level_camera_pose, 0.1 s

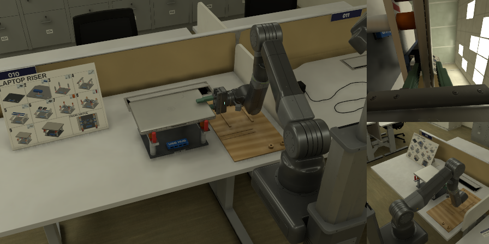R 46 1069 1515, -94 0 -33, 0 -100 0, 32. Base. Camera 1213, -1 61 79, 100 2 0
R512767629406500467500400500032 B500500500

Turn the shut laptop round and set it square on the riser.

R521767632406500467500400500032
